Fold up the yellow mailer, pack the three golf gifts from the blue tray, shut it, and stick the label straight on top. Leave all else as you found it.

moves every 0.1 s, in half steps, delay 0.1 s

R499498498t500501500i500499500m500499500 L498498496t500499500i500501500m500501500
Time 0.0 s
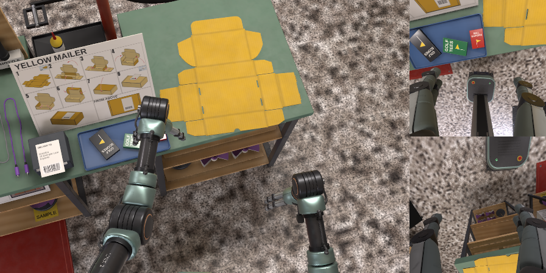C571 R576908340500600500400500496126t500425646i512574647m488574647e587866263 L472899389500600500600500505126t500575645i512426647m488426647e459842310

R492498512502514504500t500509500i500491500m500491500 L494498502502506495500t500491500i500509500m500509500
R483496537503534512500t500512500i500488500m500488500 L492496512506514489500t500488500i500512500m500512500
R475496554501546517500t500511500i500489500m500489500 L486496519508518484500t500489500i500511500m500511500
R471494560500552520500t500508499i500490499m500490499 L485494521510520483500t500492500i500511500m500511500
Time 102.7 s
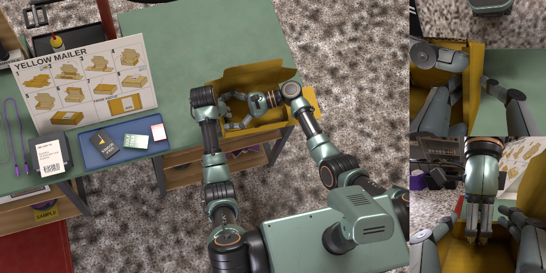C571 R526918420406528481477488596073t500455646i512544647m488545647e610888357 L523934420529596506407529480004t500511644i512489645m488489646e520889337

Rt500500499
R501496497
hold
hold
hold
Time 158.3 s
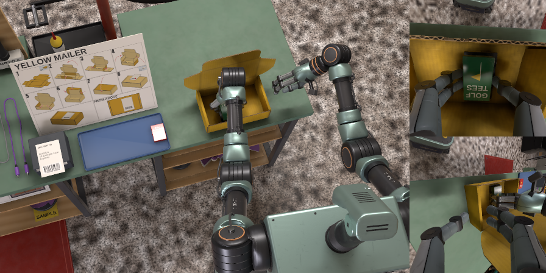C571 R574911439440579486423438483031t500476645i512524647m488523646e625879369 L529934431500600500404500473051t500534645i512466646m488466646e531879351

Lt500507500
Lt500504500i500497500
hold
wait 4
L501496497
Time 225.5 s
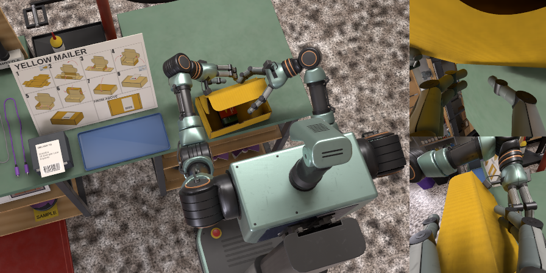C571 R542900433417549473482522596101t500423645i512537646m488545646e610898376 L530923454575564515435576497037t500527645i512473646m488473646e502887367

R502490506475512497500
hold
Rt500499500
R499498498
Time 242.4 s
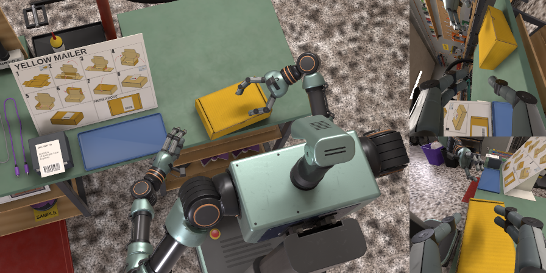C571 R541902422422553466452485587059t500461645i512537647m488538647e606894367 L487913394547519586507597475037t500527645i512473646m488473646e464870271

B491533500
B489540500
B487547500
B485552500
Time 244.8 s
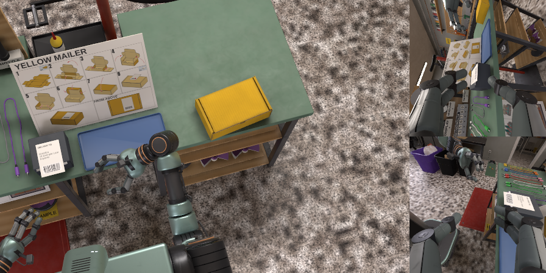C571 R432901356422553466452485587059t500461645i512537647m488538647e498894302 L378913328547519586507597475037t500527645i512473646m488473646e356870205

hold
hold
hold
hold
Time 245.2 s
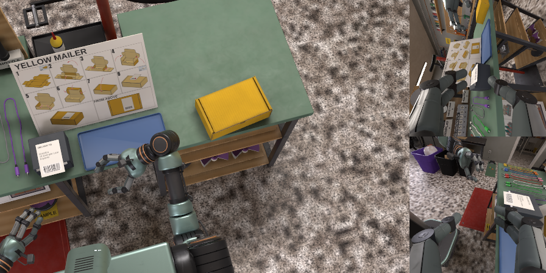C571 R432901356422553466452485587059t500461645i512537647m488538647e498894302 L379913329547519586507597475037t500527645i512473646m488473646e356870206

hold
hold
L489484531t500497500i500503500m500502500
L472470564502502499500i500502500m500501500
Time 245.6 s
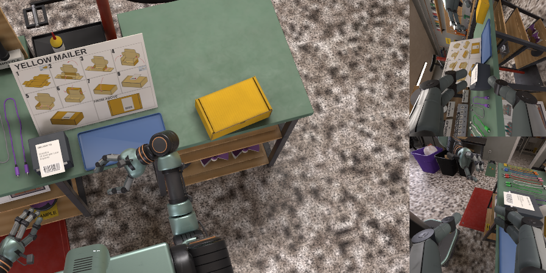C571 R432901356422553466452485587059t500461645i512537647m488538647e498894302 L378912331546519586507597475036t500527645i512474646m488474646e355870207

L463460578t500491498i500507499m500507499
L464460574500500500500t500499500i500501500m500501500
L462456570t500493498i500506499m500506499
L465456562499496503500t500502501i500500501m500500501
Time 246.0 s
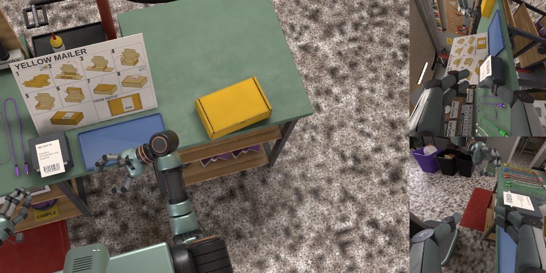C571 R432901356422553466452485587059t500461645i512537647m488538647e498894302 L370904347547518586507597475026t500521644i512478646m488478646e350875220

L479472537
L493488514500498500500
Li500499500
hold
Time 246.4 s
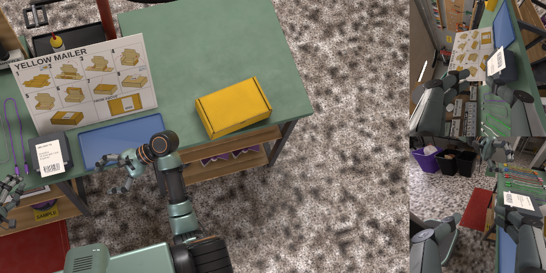C571 R432901356422553466452485587059t500461645i512537647m488538647e498894302 L367901352546519587507597475028t500523645i512478647m488477647e348876224

hold
hold
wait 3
L516522498
L530544498
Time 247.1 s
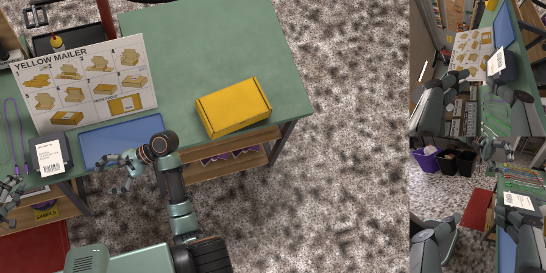C571 R432901356422553466452485587059t500461645i512537647m488538647e498894302 L367901352546519587507597475028t500523645i512478647m488477647e350878224

L535554501
L536554502
L535552505
L537550511
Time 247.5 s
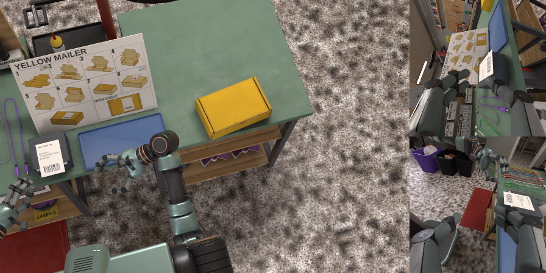C571 R432901356422553466452485587059t500461645i512537647m488538647e498894302 L374913353546519587507597475028t500523645i512478647m488477647e364886226

L537544521
L535536527
L524520520
hold
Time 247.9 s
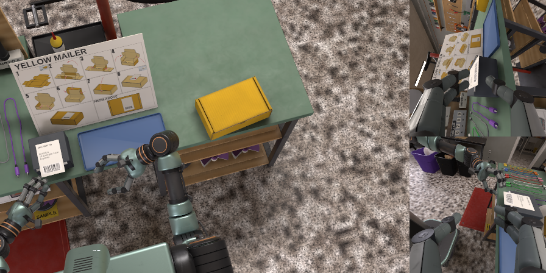C571 R432901356422553466452485587059t500461645i512537647m488538647e498894302 L381922357546519587507597475028t500523645i512478647m488477647e375891232

hold
hold
hold
hold
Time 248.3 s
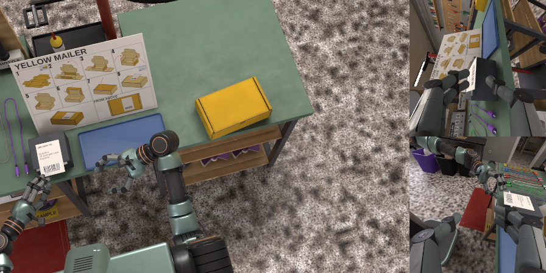C571 R432901356422553466452485587059t500461645i512537647m488538647e498894302 L381922358546519587507597475028t500523645i512478647m488477647e374891232

L499498498
hold
hold
hold
L506498508
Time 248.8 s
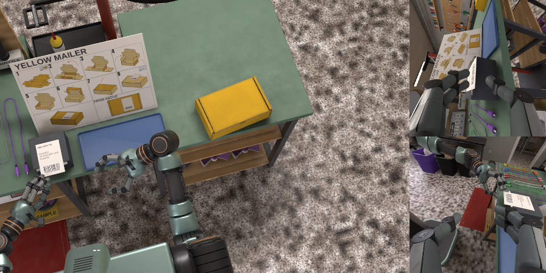C571 R432901356422553466452485587059t500461645i512537647m488538647e498894302 L381922358546519587507597475028t500523645i512478647m488477647e374891232

L510498520
L511498526500502500500
L511498526
L512498528
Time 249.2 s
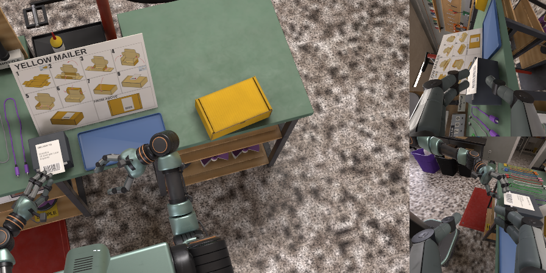C571 R432901356422553466452485587059t500461645i512537647m488538647e498894302 L383922363547519586507597475028t500523645i512478647m488477647e376893237

L514498529
L511498517
hold
L501498497
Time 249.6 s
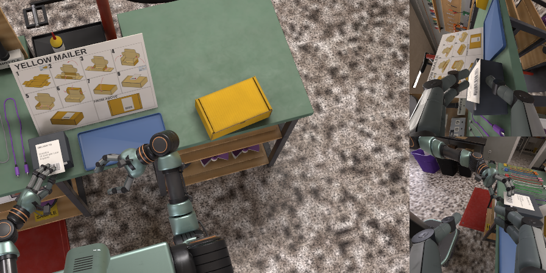C571 R432901356422553466452485587059t500461645i512537647m488538647e498894302 L385922367547519586507597475028t500523645i512478647m488477647e379894241

hold
Lt500496500i500504500m500504500
Li500505500m500505500
Lt500496500i500505500m500505500
Lt500496500i500505500m500505500
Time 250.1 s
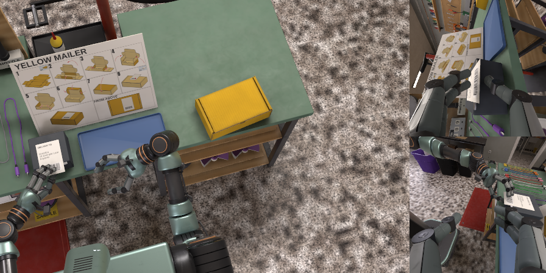C571 R432901356422553466452485587059t500461645i512537647m488538647e498894302 L385922367547519586507597475021t500519645i512482647m488481647e379894241

Lt500496500i500505500m500505500
Lt500496500i500505500m500505500
Lt500496500i500505500m500505500
Lt500496500i500505500m500506500
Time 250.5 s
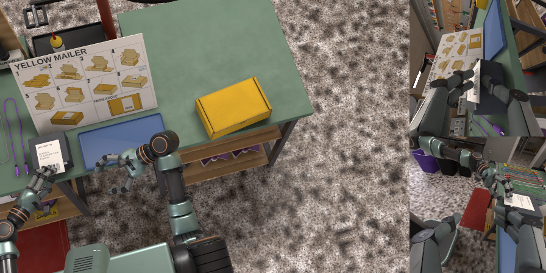C571 R432901356422553466452485587059t500461645i512537647m488538647e498894302 L385922367547519586507597475010t500515645i512487647m488487647e379894241

Lt500496500i500505500m500506500
Lt500496501i500506500m500506500
Lt500496501i500506500m500501500
Lt500495500m500500499
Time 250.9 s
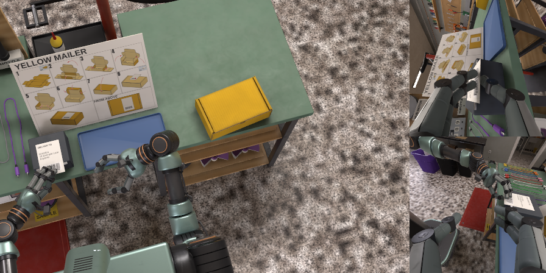C571 R432901356422553466452485587059t500461645i512537647m488538647e498894302 L385922367547519586507597475001t500510646i512493647m488491648e379894241

Lt500496498i500503499m500505498
Lt500489494i500508495m500512495
Lt500483490i500513493m500517493
Lt500481489i500514492m500518492
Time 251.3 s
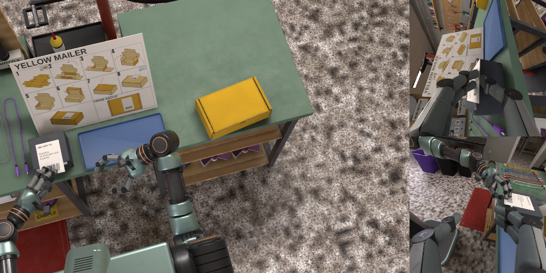C571 R432901356422553466452485587059t500461645i512537647m488538647e498894302 L385922367547519586507597475000t500508645i512495646m488492647e379894241

Lt500480488i500515492m500519491
Lt500481489
hold
hold
L506488493
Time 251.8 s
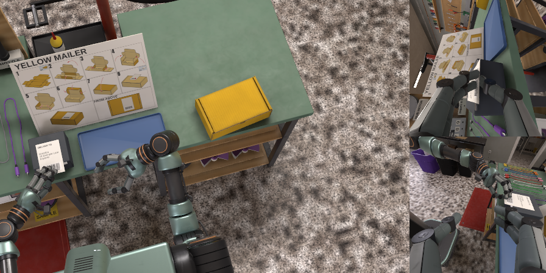C571 R432901356422553466452485587059t500461645i512537647m488538647e498894302 L385921367547519586507597475000t500507644i512496646m488493647e379894241

L514472492
L528462490
L541456489t500484492i500513494m500514494
L548454491t500488494i500510495m500511495
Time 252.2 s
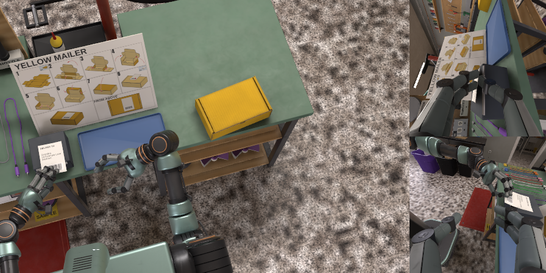C571 R432901356422553466452485587059t500461645i512537647m488538647e498894302 L390915365547519586507597475000t500507644i512496646m488494646e382894238

L546454491
L541456483
L536458472
L535458466
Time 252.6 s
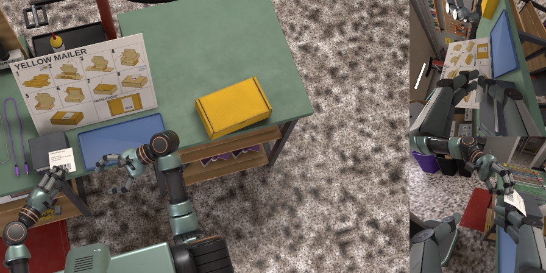C571 R432901356422553466452485587059t500461645i512537647m488538647e498894302 L398906362547519586507596475000t500507644i512495646m488494646e391894234

L534458466
L521472478
hold
hold
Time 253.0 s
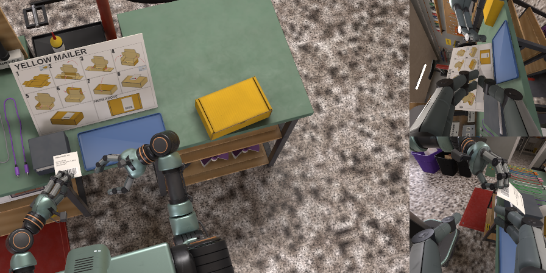C571 R433901356422553466452485587059t500461645i512537647m488538647e498894302 L403901358547519586507597475000t500507644i512495646m488494646e396893230

hold
R500500541513500505500 L515480457
R500500582526502511500 L529458414
R503496601531504513500 L537444396
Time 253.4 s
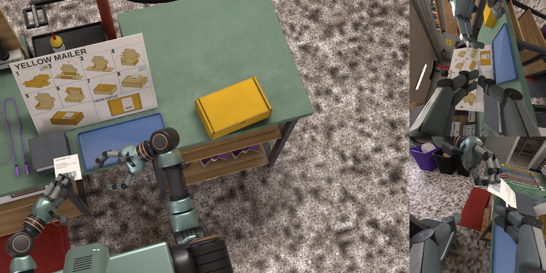C571 R432902365420553471453476585059t500461645i512537647m488538647e500892308 L405897349547519586507596475000t500507644i512495646m488494646e398890222

R507496595531504511500 L533444408t500486493i500512494m500513493
R505496563520504507500 L520462444t500484491i500514493m500515492
Lt500482490i500516492m500516491
L499498498t500485492i500514493m500514493
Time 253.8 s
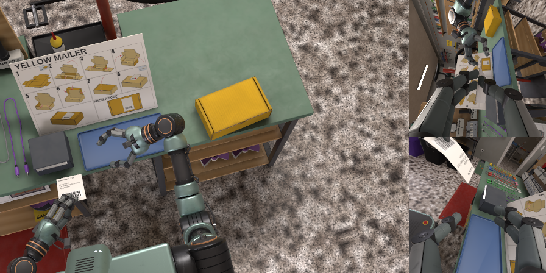C571 R433901378417552480457461581059t500461645i512537647m488538647e502890316 L410889337546519586507596475000t500507644i512495646m488495646e402883210

Lt500489495i500511495m500511495
hold
B500497500
Lt500488494 B500491501
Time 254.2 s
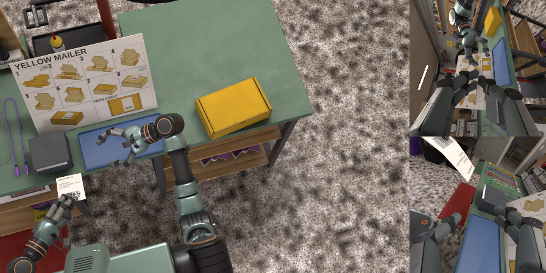C571 R433901378417552481457461582059t500461645i512537647m488538647e502890315 L410889337547519586507597475000t500507644i512495646m488494646e402883210

B501483502
B501476503
B501469504
B501463505
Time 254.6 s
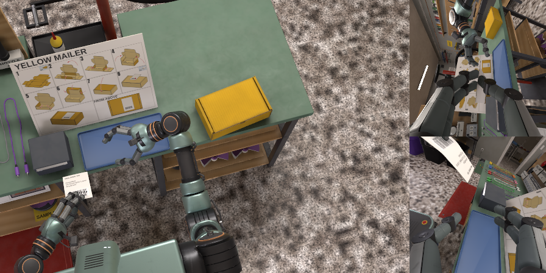C571 R440901381417552480456462581059t500461645i512537647m488538647e511890318 L418889339546519587507597475000t500507644i512495646m488494646e411883212

B501457505
B502451506
B502446507
B502441508
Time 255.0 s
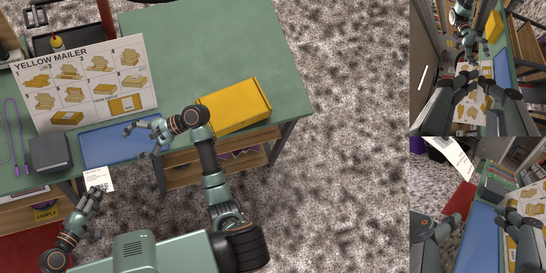C571 R457901386417552479455461580059t500461645i512537647m488538647e528890326 L435889345545519587508597475000t500507644i512495646m488494646e431883217

B502437508
B502433508
R504498498 B503430508
B503428509
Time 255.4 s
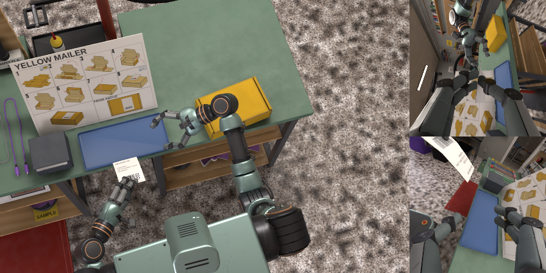C571 R481901395418552477453461579059t500461645i512537647m488538647e553890336 L459889353543519588508597475000t500507644i512495646m488494646e458883225

B503428509
B502425510
B502426509
B503424509
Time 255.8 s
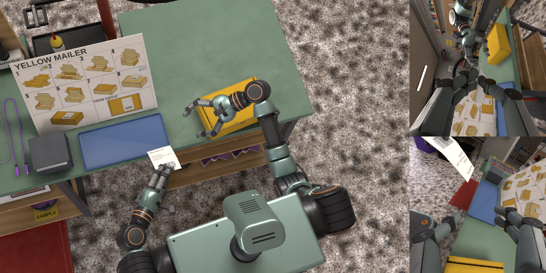C571 R506901406419552474451461578059t500461645i512537647m488538647e580890348 L486889363540519590509597475000t500507644i512495646m488494646e488883235

B503425509
B503427509
B503431509
B503433509
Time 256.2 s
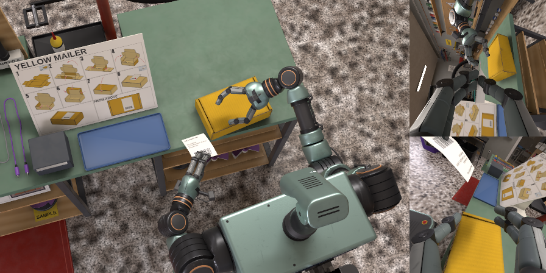C571 R532901417419552472449461577059t500461645i512537647m488538647e607890361 L513889373538519591509597476000t500507644i512495646m488494646e518883246

B502436508
B502441507
B502445507
Lt500489495m500512494 B502450506
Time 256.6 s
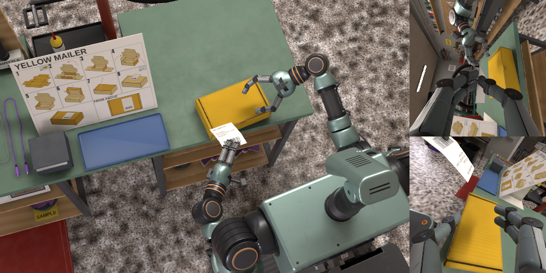C571 R553901426420552470447461576059t500461645i512537647m488538647e629890372 L535889382536519591510597476000t500507644i512495646m488494646e543883255

B501455506
B501461505
B501467504
B501473503
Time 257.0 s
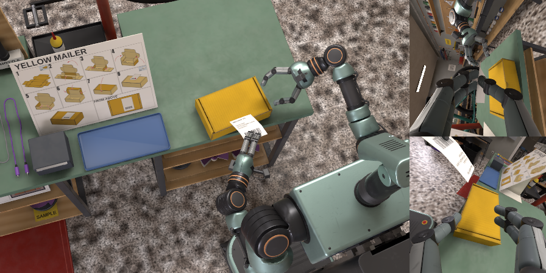C571 R566901433420552469446461575059t500461645i512537647m488538647e643890380 L549889389534519592510597476000t500507644i512495646m488495646e559883261

B500481503
B500488502
hold
hold
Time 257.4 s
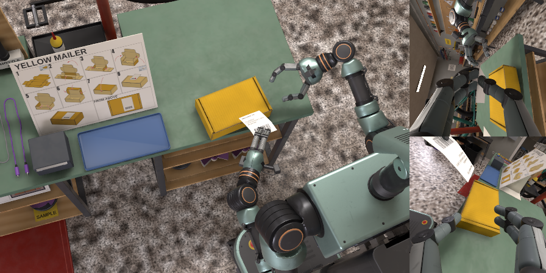C571 R571901435420552469446461574059t500461645i512537647m488538647e648890383 L554889391534519592510597476000t500507644i512495646m488495646e564883263

hold
hold
hold
hold
